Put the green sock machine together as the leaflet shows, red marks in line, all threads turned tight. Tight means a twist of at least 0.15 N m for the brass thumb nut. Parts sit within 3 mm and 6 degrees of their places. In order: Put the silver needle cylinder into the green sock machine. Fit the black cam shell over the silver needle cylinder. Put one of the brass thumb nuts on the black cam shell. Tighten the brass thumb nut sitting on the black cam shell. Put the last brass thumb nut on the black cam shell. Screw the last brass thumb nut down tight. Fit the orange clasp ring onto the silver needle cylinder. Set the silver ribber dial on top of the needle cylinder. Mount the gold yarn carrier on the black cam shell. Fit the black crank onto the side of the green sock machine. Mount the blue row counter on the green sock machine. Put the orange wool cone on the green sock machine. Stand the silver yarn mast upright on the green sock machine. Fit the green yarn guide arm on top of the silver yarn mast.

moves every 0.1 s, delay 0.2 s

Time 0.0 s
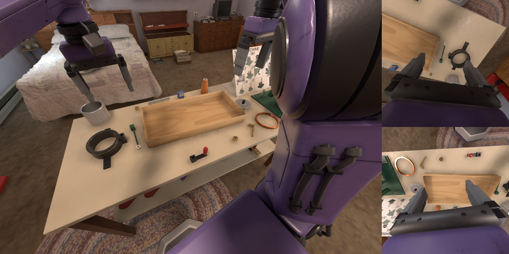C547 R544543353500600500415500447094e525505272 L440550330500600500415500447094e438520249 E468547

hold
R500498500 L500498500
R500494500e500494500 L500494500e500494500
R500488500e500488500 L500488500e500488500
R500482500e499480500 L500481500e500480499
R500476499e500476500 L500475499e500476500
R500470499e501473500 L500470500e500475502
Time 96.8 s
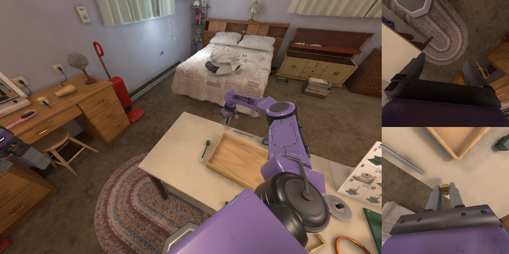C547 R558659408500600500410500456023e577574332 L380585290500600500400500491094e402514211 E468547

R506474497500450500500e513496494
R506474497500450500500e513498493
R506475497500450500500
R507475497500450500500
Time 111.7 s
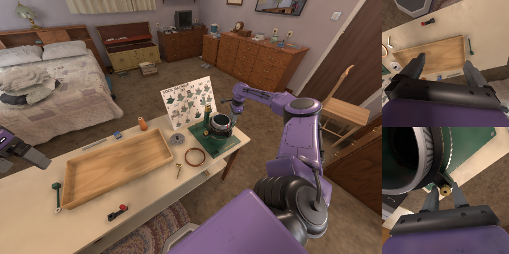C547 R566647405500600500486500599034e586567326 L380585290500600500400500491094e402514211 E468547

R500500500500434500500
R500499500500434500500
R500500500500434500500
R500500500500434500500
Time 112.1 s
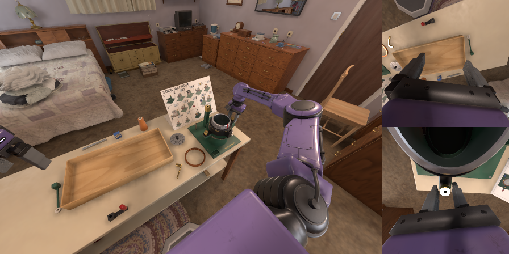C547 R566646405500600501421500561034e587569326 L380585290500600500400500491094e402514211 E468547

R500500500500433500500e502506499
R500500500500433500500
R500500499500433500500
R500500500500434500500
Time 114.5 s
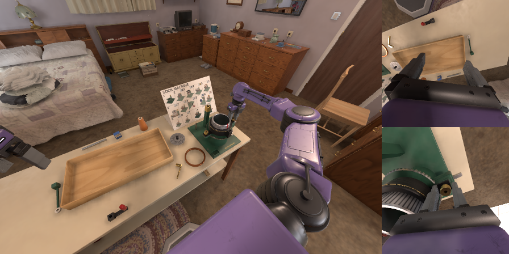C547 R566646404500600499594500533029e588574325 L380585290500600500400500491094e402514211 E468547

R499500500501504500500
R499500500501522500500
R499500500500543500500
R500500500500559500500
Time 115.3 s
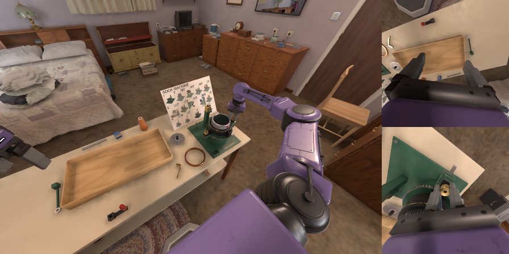C547 R566646404500600500594500465023e588573326 L380585290500600500400500491094e402514211 E468547

R499500500500566500500
R499500500500567500500
R499500500500567500500
R499500500500567500500
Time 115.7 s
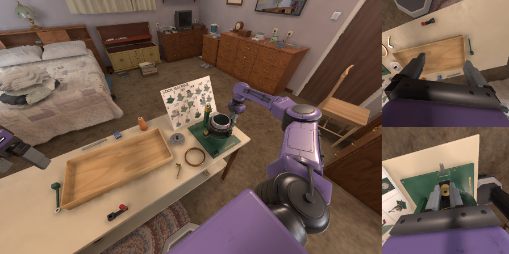C547 R566646404500600500542500409023e588573326 L380585290500600500400500491094e402514211 E468547

R499500500500566500500e500498500
R499500500500566500500
R499500500500566500500
R499500500500566500500
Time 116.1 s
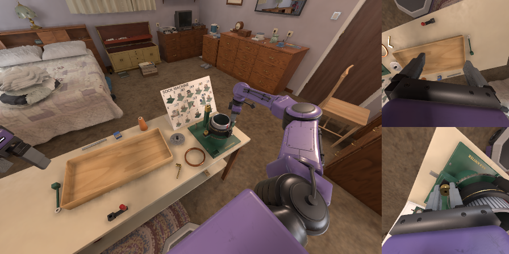C547 R566646404500600500465500406023e588571326 L380585290500600500400500491094e402514211 E468547

R499500500500566500500e500499500
R499500500500567500500
R499500500500567500500
R499500500500567500500
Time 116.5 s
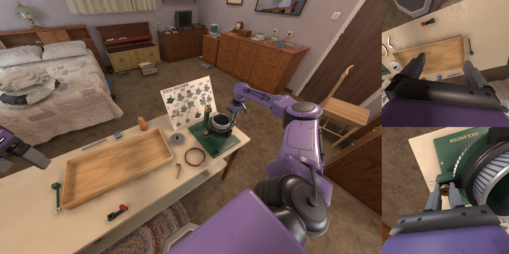C547 R566646404500600500409500458023e587570326 L380585290500600500400500491094e402514211 E468547

R499500500500566500500
R499500500500566500500
R499500500500566500500e499498501
R499500500500566500500
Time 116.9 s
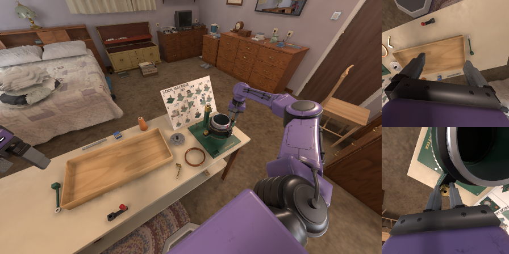C547 R566646404500600500406500534023e587569326 L380585290500600500400500491094e402514211 E468547

R499500500500566500500
R500500500500567500500
R500500500500567500500e498496501
R500500500500567500500
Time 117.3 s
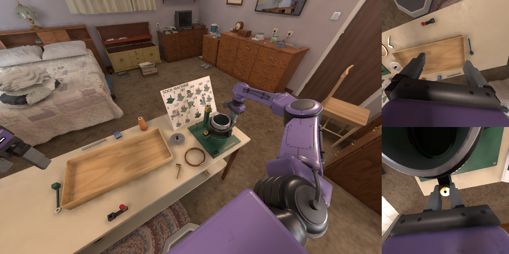C547 R566646404500600500458500591023e587568326 L380585290500600500400500491094e402514211 E468547

R500500500500563500500
R500500500500544500500
R499500500500523500500
hold
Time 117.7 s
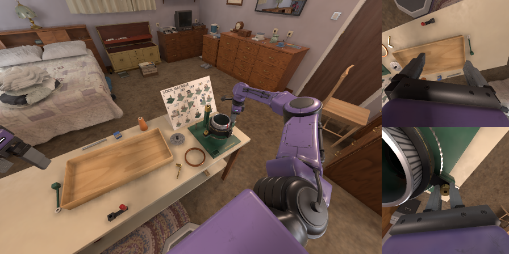C547 R566646404500600500533500595023e586566327 L380585290500600500400500491094e402514211 E468547

hold
hold
R500500500500500500511
hold
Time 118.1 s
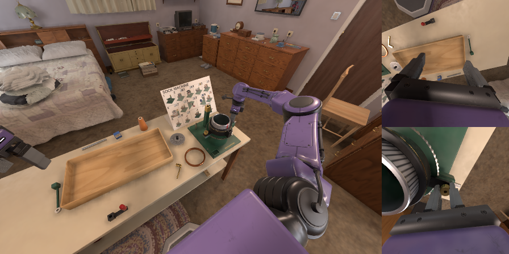C547 R566646404500600500544500590023e585566327 L380585290500600500400500491094e402514211 E468547

R500500500
hold
R500500500500496500500
R500500500500478500500e502504499
R500500500500457500500
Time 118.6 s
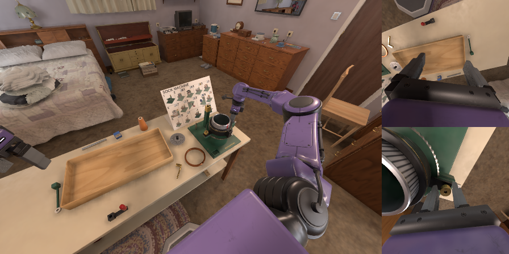C547 R566647404500600500544500590034e585566327 L380585290500600500400500491094e402514211 E468547

R500500500500442500500
R500500500500435500500
R500500500500434500500e503507499
R500500499500434500500
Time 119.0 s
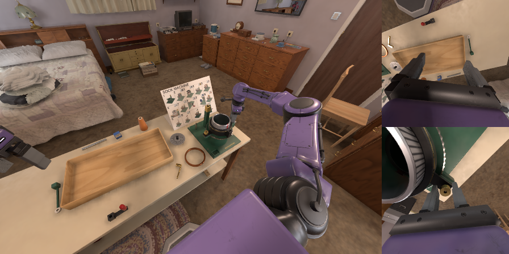C547 R566647404500600500506500600034e586567327 L380585290500600500400500491094e402514211 E468547

R500500499500434500500
R501500500500434500500
R500500500500433500500
R500500500500434500500
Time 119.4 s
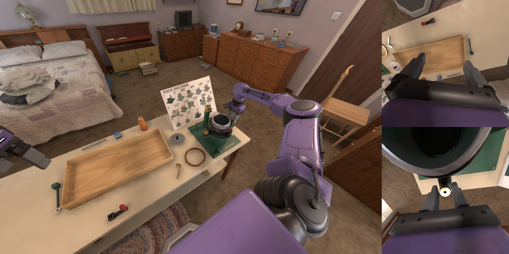C547 R566647404500600500434500575034e587569326 L380585290500600500400500491094e402514211 E468547

R499499500500434500500
R500500500500434500500e502506499
R500500500500433500500
R501500500500433500500
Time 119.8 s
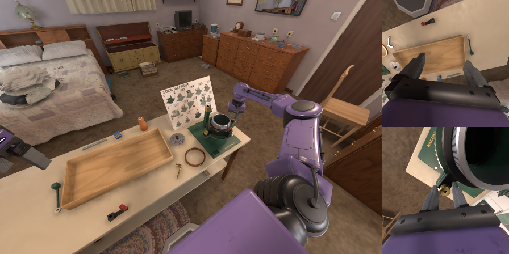C547 R566647404500600500400500507034e587569326 L380585290500600500400500491094e402514211 E468547

R500500500500434500500
R500500500500434500500
R500500499500434500500
R500500500501433500500
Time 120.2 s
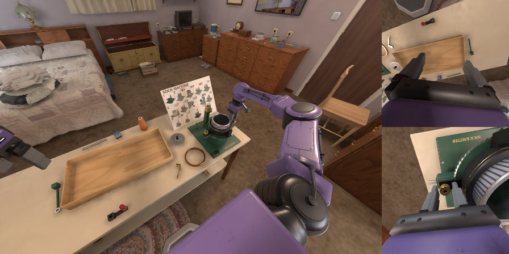C547 R566647404499600500432499427034e587571326 L380585290500600500400500491094e402514211 E468547

R500500499501434500500e503505500
R500500500500434500500
R500499500500434500500
R500499500500433500500
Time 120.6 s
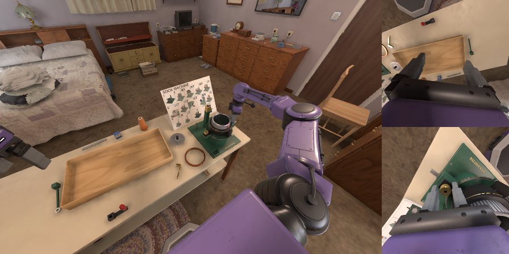C547 R566647404499600500494500400034e588572326 L380585290500600500400500491094e402514211 E468547

R500500500500433500500
R500500500500433500500
R500500500500434500500
R500500500501434500500e502505498 Le500499500
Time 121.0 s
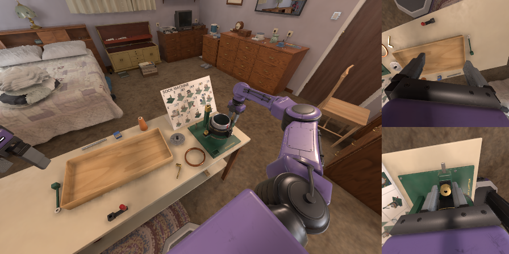C547 R566646404500600499566500425034e588572326 L380585290500600500400500491094e402514211 E468547

R500500500501434500500
R500500500500437500500
R500499500500455500500
hold
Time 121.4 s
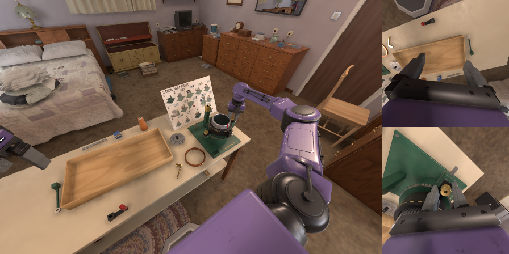C547 R566647404500600500600500494034e588574325 L380585290500600500400500491094e402514211 E468547

hold
R500500500500499500466
hold
hold
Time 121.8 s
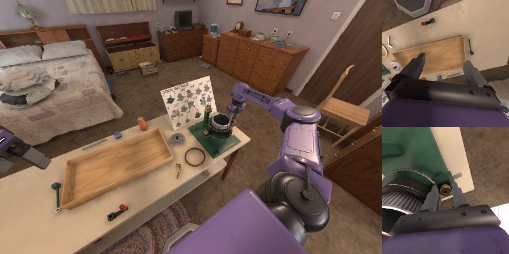C547 R566646404500600500594500533034e588574325 L380585290500600500400500491094e402514211 E468547

hold
R500500499500504500500
R500500499500522500500
R500500499500543500500
R499500499500559500500
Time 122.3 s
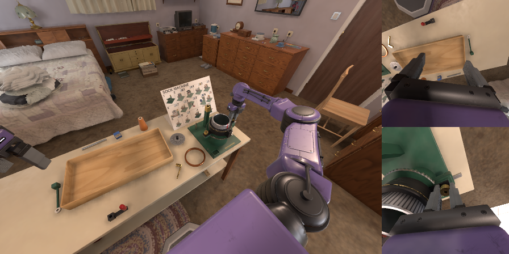C547 R566646405500600500595500532023e588574325 L380585290500600500400500491094e402514211 E468547

R499500499500565500500
R499501499500567500500e500499501
R499501499500567500500
R499501499500567500500
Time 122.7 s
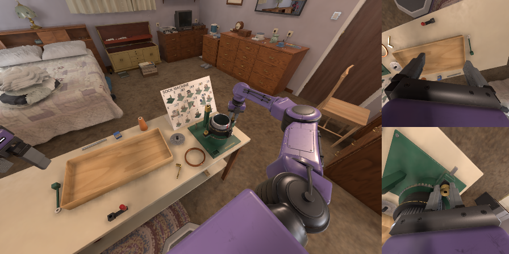C547 R566647404500600500597500475023e588573325 L380585290500600500400500491094e402514211 E468547

R499501500500566500500
R499501500500566500500e500499500
R499501500500567500500
R499501500500567500500
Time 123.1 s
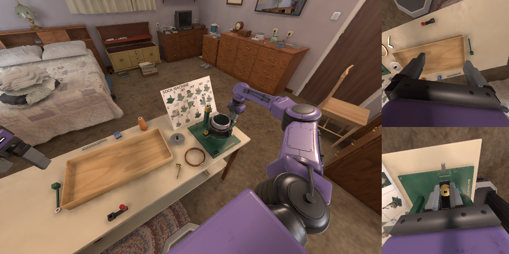C547 R567647405500600500542500409023e588572326 L380585290500600500400500491094e402514211 E468547

R499501500500567500500
R499501500500567500500
R499501500500567500500e500498500
R499501500500567500500
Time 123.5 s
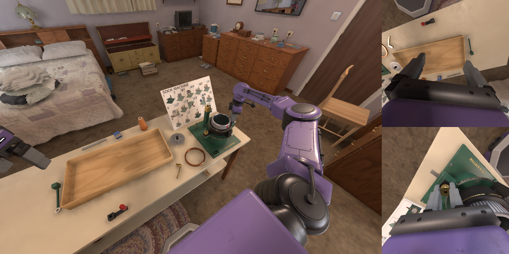C547 R567647405500600500475500403023e588572326 L380585290500600500400500491094e402514211 E468547

R499501501500566500500
R499501501500566500500
R499501501500566500500e499499501
R499501501500567500500
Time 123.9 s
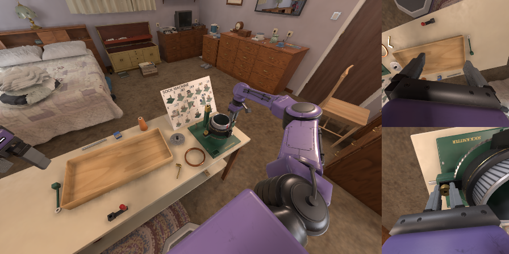C547 R566647404500600500414500449023e587571326 L380585290500600500400500491094e402514211 E468547

R499501501500567500500
R499501501500566500500
R500501501500566500500
R500501501500566500500e498496501
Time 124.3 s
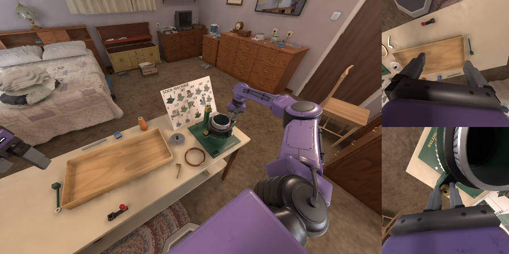C547 R566647404500600500403500525023e587570326 L380585291500600500400500491094e402514211 E468547

R500501501500567500500
R500501501500567500500
R500501501500567500500e498499502
R500501500500566500500
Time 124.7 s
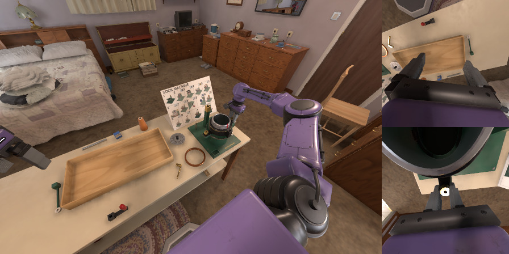C547 R566647405500600500449500586023e587568327 L380585290500600500400500491094e402514211 E468547

R500501500500562500500
R500501500500544500500
R500501500500524500500
hold
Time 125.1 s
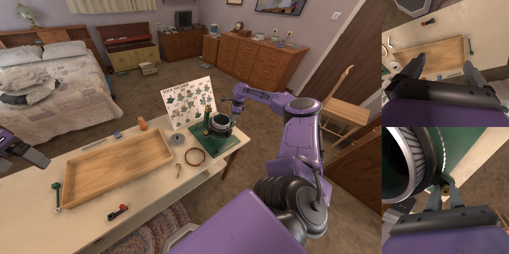C547 R566647404500600500524500597023e586567327 L380585290500600500400500491094e402514211 E468547

hold
hold
R500501500500499500511
hold
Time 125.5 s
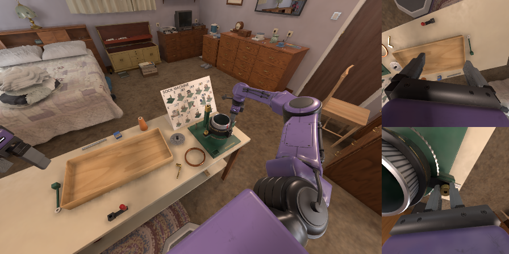C547 R566647405500600500544500590023e586566327 L380585290500600500400500491094e402514211 E468547

hold
R500500500500500500500
R500499500500497500500
R500499500500478500500
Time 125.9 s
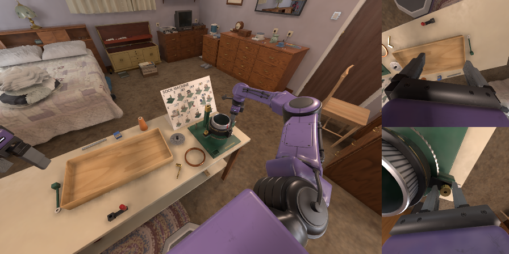C547 R566647404500600500544500590034e586566327 L380585290500600500400500491094e402514211 E468547

R500499500500457500500
R500500500500441500500
R500500500500435500500e503506499
R500500500500434500500
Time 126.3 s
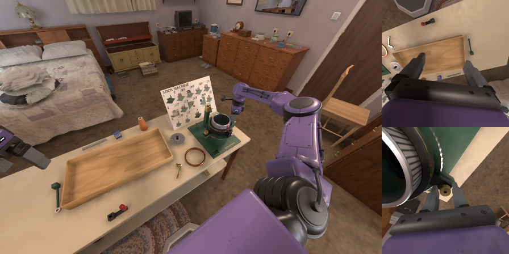C547 R566647404500600500515500599034e586566327 L380585290500600500400500491094e402514211 E468547

R500500499500434500500
R500500500500434500500
R500500500500434500500
R500500500500433500500e502506499
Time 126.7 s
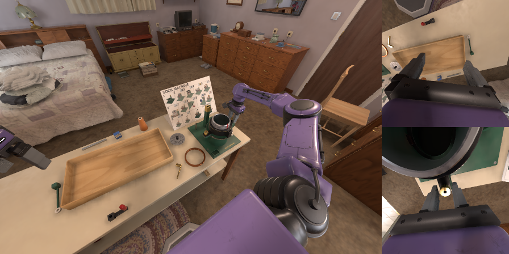C547 R566647404500600500442500581034e587568326 L380585290500600500400500491094e402514211 E468547

R500500500500433500500
R500500500500433500500
R500500500500434500500
R500500499500434500500
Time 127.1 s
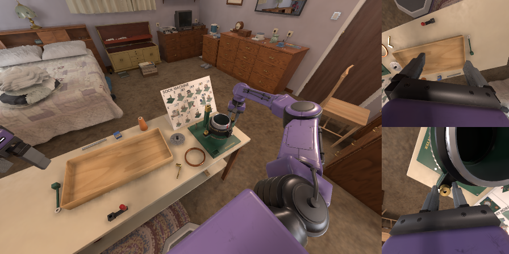C547 R566647405500600500400500506034e587570326 L380585290500600500400500491094e402514211 E468547

R500500499500434500500
R500500500500434500500
R500500500500434500500e502506499
R500500500500434500500
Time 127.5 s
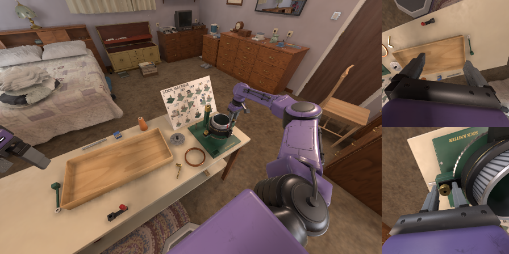C547 R566647404499600500419499441034e587570326 L380585290500600500400500491094e402514211 E468547

R500499500501434500500
R500499500501433500500
R500499500501437500500
R500500500500455500500
